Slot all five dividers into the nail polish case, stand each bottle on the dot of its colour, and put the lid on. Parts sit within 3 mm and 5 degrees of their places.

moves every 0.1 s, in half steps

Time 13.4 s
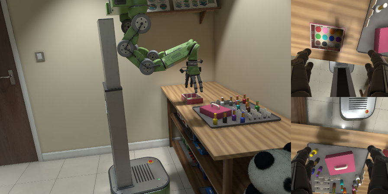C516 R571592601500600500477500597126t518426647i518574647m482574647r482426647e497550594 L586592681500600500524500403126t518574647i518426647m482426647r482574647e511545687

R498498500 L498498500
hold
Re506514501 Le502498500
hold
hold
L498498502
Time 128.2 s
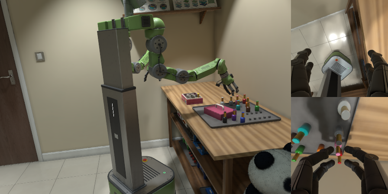C516 R655620651546588511476500597023t518480646i518519647m482519646r482480646e553574622 L509609777500600500597500477126t518574647i518426647m482426647r482574647e470567714

R496534499
R497524501
R498512499
hold
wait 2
Rt500505500i500495500m500496500r500504500
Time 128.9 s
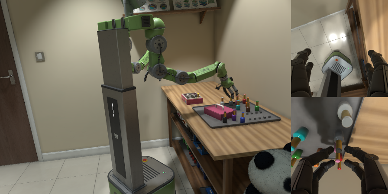C516 R655624651546588511476500597023t518480646i518519647m482519646r482480646e552576622 L509609777500600500597500477126t518574647i518426647m482426647r482574647e470567714

R499500497502500501500
R499502497t500505500i500495500m500496500r500504500
Rt500505500i500495500m500496500r500504500
Rt500504500i500495500m500496500r500504500
Rt500499500i500499500m500496500r500504500
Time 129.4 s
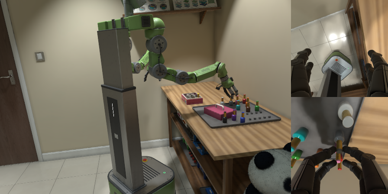C516 R655625650546588511476500597012t518486647i518514647m482514646r482486646e553576621 L509609777500600500597500477126t518574647i518426647m482426647r482574647e470567714

Rt500503499i500495498m500497499r500503499
R500500500t500508497i500489495m500492497r500508497
Rt500513495i500483493m500487494r500513494
R498496499i500483492m500488494r500512494
R497478498t500513495i500482493m500491496r500510496
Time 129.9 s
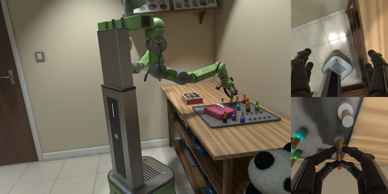C516 R655625651545588511476500597009t518487647i518513647m482506643r482494643e553576621 L509609777500600500597500477126t518574647i518426647m482426647r482574647e470567714

R498452499i500482492r500509496
R500420500
R493402503
R464412514
R432438529500498500500t500511495i500483493m500492497r500507497
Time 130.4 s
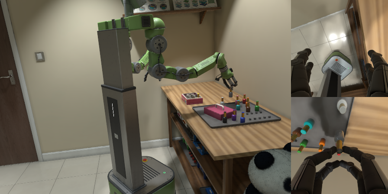C516 R652606652546588512476500597009t518488647i518513647m482506644r482494644e552571622 L509609777500600500597500477126t518574647i518426647m482426647r482574647e470567714

R409468538499496502500
R399486543499494502500m500493497e438518499 Le502498501
R395498545i500484493r500507497
R397502546502496501500
R397502546502496501500i500484494r500506497
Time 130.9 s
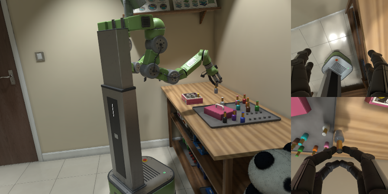C516 R627602663546588513473500596009t518488647i518513647m482506644r482494644e535574621 L509609777500600500597500477126t518574647i518426647m482426647r482574647e470567714

R395502545499494502500
R395500545
R395502545501496503500
R397502546501496503500
R398504544501494503500
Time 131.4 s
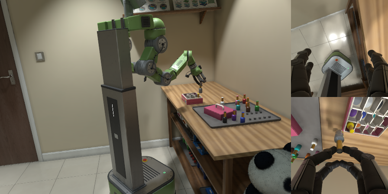C516 R600602675545588514469500595009t518488647i518513647m482506644r482494644e521575616 L509609777500600500597500477126t518574647i518426647m482426647r482574647e470567714

R403510540502494501500t500510496m500494498
R416518535
R440526525i500485494
R467528514499498502500m500495497
R488518504t500510496r500505498
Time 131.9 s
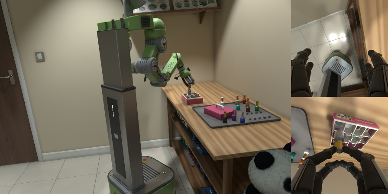C516 R582607684545588515467500594009t518488647i518513647m482506644r482494644e516576612 L509609777500600500597500477126t518574647i518426647m482426647r482574647e470567714

R496506499502498501500t500509496i500486494
R499500497502498501500
hold
hold
Rt500511495i500484493m500494497r500506497
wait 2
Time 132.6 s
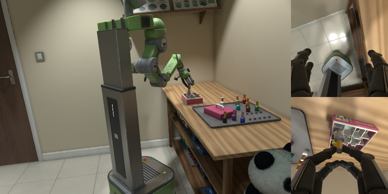C516 R582608684544588516466500594009t518488647i518513647m482506644r482494644e516576611 L509609777500600500597500477126t518574647i518426647m482426647r482574647e470567714

Rm500493497r500507497
Rt500511495i500483493
R498500499
R499516497
R499538497
R499554497501500503500
R499562497
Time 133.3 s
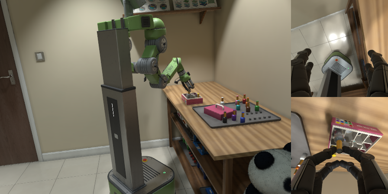C516 R582616684543589516466499594009t518488647i518513647m482506644r482494644e515578610 L509609777500600500597500477126t518574647i518426647m482426647r482574647e470567714

R499556497
R498542499
R498522499
hold
R499500497
hold
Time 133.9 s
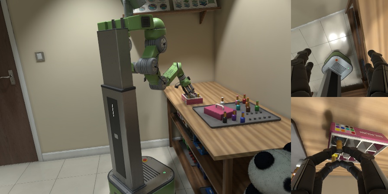C516 R582624684543589516466499594009t518488647i518513647m482506644r482494644e514580609 L509609777500600500597500477126t518574647i518426647m482426647r482574647e470567714

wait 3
R499502497
hold
hold
R499502497t500509496i500486494m500494497
R499504497t500504499i500494498m500498499r500502499
Rt500499500i500501500m500501500r500499500
Rt500499500i500501500m500501500
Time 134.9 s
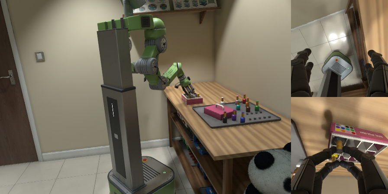C516 R582624684543589517466499594012t518487647i518514647m482507644r482493644e514580609 L509609777500600500597500477126t518574647i518426647m482426647r482574647e470567714

Rt500498500i500502500m500502500r500498500
Rt500498500i500502500m500502500r500498500
Rt500495500i500505500m500506501r500494501
Rm500508502r500492502
R498496499m500508502r500492502
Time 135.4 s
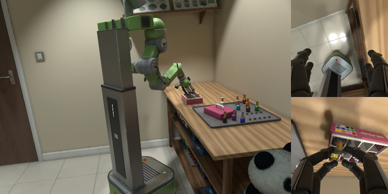C516 R582625684543589516466499594022t518481647i518519647m482514645r482487645e514581609 L509609777500600500597500477126t518574647i518426647m482426647r482574647e470567714

R500476500m500506502r500493502
R504454498m500504501
R531446482
R562450465i500500499m500502500
R585468453499498502500r500499500
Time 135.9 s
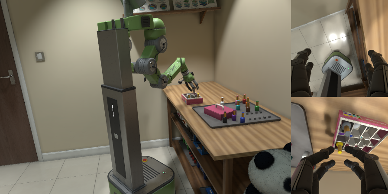C516 R591614679542589517465499594023t518481647i518520647m482519646r482481647e516578611 L509609777500600500597500477126t518574647i518426647m482426647r482574647e470567714

R595486446498498503500
R599496443
R600498445499500502500
R597498445
R599498443499500502500
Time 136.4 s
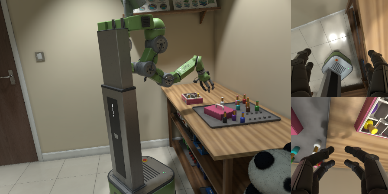C516 R617613665539590516464499593023t518481647i518520646m482519646r482481647e526577617 L509609777500600500597500477126t518574647i518426647m482426647r482574647e470567714

R599500443497498501500
R595498441497498501500
R580500428
R561498413499500502500
R527498400
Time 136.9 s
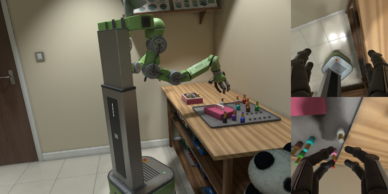C516 R638613646537592516463499593023t518481647i518520646m482519646r482481647e541575618 L509609777500600500597500477126t518574647i518426647m482426647r482574647e470567714

R495498393499500502500
R472500392497498501500
R466498393497498501500
R463500393498500503500
R466500393498500503500
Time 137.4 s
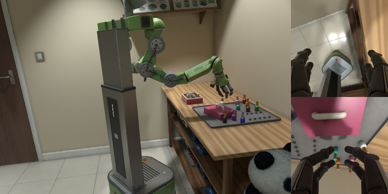C516 R631613617535592515462499592023t518481647i518520646m482519646r482481647e535576610 L509609777500600500597500477126t518574647i518426647m482426647r482574647e470567714

R466500393498498503500
R466498393
R465500392498500503500
R464502393498500503500
R466500400498500503500
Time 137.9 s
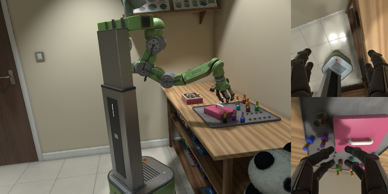C516 R621613589533593515461499592023t518481647i518520646m482519646r482481647e531576605 L509609777500600500597500477126t518574647i518426647m482426647r482574647e470567714

R471500408498498503500
R478502429
R484506453
R491504474
hold
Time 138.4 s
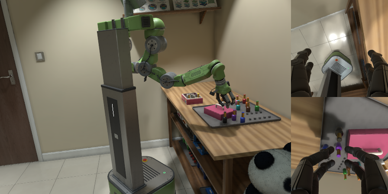C516 R617614575532594515460500592023t518481647i518520646m482519646r482481647e532575601 L509609777500600500597500477126t518574647i518426647m482426647r482574647e470567714

hold
hold
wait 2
R497498501
Re499510502
hold
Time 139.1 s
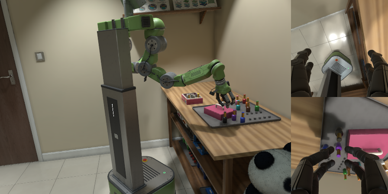C516 R617614575532594514460500592023t518481647i518520646m482519646r482481647e532576601 L509609777500600500597500477126t518574647i518426647m482426647r482574647e470567714

hold
hold
R497512501499500502500
R497526501
R497536501
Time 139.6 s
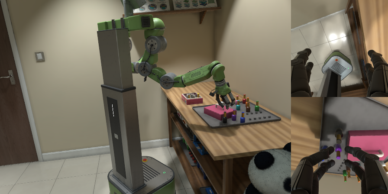C516 R617617575531594514460500592023t518481647i518520646m482519646r482481647e531577601 L509609777500600500597500477126t518574647i518426647m482426647r482574647e470567714

R498540499
R498534499
R498524499
hold
R498502499
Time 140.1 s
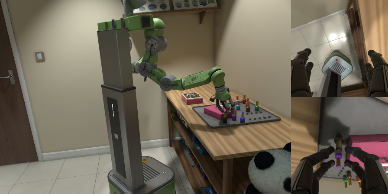C516 R617625575531594514460500592023t518481647i518520646m482519646r482481647e530580602 L509609777500600500597500477126t518574647i518426647m482426647r482574647e470567714

hold
R497500501
Rt500503500i500498500m500498500r500503500
Rt500506500i500493500m500496500r500505500
R500502500i500491500m500496500
Rt500506500i500496500m500496500r500505500
R498502499t500501500m500496500r500505500
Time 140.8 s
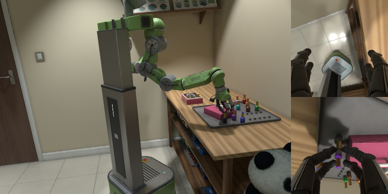C516 R617625575531594514460500592012t518486647i518514647m482516646r482485647e530580602 L509609777500600500597500477126t518574647i518426647m482426647r482574647e470567714

Ri500501500m500496500
Rt500502499i500498500m500499500r500501500
Rt500507497i500492497m500495497r500506497
Rt500511495i500486494m500489495r500511494
R500498500t500513495i500482493m500486494r500515493
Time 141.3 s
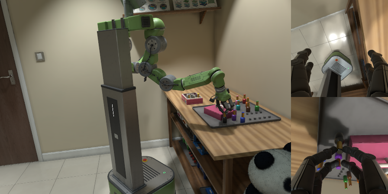C516 R617625575531594514460500592010t518488646i518514646m482509644r482493644e530580602 L509609777500600500597500477126t518574647i518426647m482426647r482574647e470567714

R498484499i500483493m500490496r500510495
R498464499
R497440501
R497424501
R498422499
